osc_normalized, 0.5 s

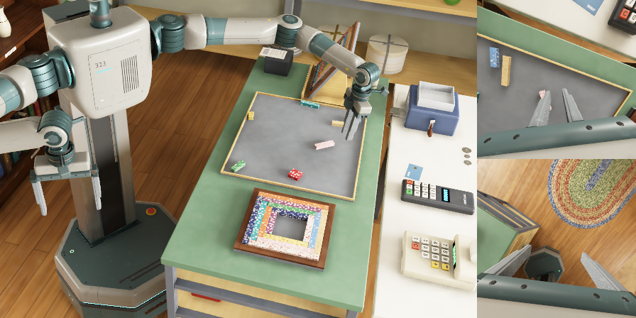R 491 -360 271, -1 0 -100, -47 -88 0, 128. L 579 674 99, -7 -5 -100, 90 -44 -4, 29. Base. Camera 1557 -725 1341, -57 51 -64, 64 77 4

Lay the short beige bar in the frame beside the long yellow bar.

[0.000, 0.002, 0.001, 0.000, 0.000, 0.000, -1.00, -0.481, 0.546, -0.111, 0.046, -0.086, -0.435, 0.54, 0.000, 0.000, 0.000]
